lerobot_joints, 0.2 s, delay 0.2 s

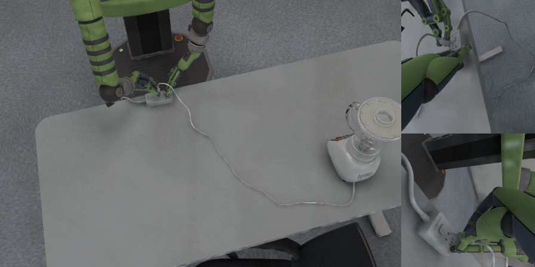R joints -13 60 -23 94 41 75 141, 541 -67 812, 9 71 -70, -100 9 -3, 4, tips 17 27 147, 15 56 144, 6 36 67. L joints -27 49 -21 127 -45 -18 -20, 507 99 782, 16 27 -95, -30 93 21, 31, tips 63 -122 85, 27 -162 112, 4 -174 119. Torso joints 483. Camera 1516 -144 2149, -48 12 -87, 26 97 -1
{"right_j1.pos": -13.2, "right_j2.pos": 60.2, "right_j3.pos": -23.4, "right_j4.pos": 94.2, "right_j5.pos": 41.1, "right_j6.pos": 74.6, "right_j7.pos": 140.9, "right_grip.pos": 4, "right_thumb_x.pos": 17.2, "right_thumb_y.pos": 27.0, "right_thumb_z.pos": 147.0, "right_index_x.pos": 15.1, "right_index_y.pos": 56.4, "right_index_z.pos": 143.7, "right_middle_x.pos": 6.4, "right_middle_y.pos": 36.0, "right_middle_z.pos": 67.1, "left_j1.pos": -27.4, "left_j2.pos": 48.9, "left_j3.pos": -21.3, "left_j4.pos": 127.5, "left_j5.pos": -45.0, "left_j6.pos": -17.8, "left_j7.pos": -20.3, "left_grip.pos": 26, "left_thumb_x.pos": 62.6, "left_thumb_y.pos": -121.9, "left_thumb_z.pos": 84.8, "left_index_x.pos": 27.1, "left_index_y.pos": -162.2, "left_index_z.pos": 112.1, "left_middle_x.pos": 4.3, "left_middle_y.pos": -174.1, "left_middle_z.pos": 118.8, "t1.pos": 483.2}

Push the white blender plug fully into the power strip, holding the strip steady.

{"right_j1.pos": -13.1, "right_j2.pos": 60.4, "right_j3.pos": -23.4, "right_j4.pos": 94.0, "right_j5.pos": 41.1, "right_j6.pos": 74.7, "right_j7.pos": 140.9, "right_grip.pos": 0, "right_thumb_x.pos": 17.5, "right_thumb_y.pos": 43.2, "right_thumb_z.pos": 146.4, "right_index_x.pos": 17.2, "right_index_y.pos": 39.4, "right_index_z.pos": 136.6, "right_middle_x.pos": 6.9, "right_middle_y.pos": 36.9, "right_middle_z.pos": 64.9, "left_j1.pos": -27.4, "left_j2.pos": 50.2, "left_j3.pos": -22.4, "left_j4.pos": 127.6, "left_j5.pos": -44.0, "left_j6.pos": -19.4, "left_j7.pos": -21.0, "left_grip.pos": 27, "left_thumb_x.pos": 62.7, "left_thumb_y.pos": -121.9, "left_thumb_z.pos": 84.7, "left_index_x.pos": 27.1, "left_index_y.pos": -162.2, "left_index_z.pos": 112.1, "left_middle_x.pos": 4.3, "left_middle_y.pos": -173.4, "left_middle_z.pos": 118.7, "t1.pos": 483.2}
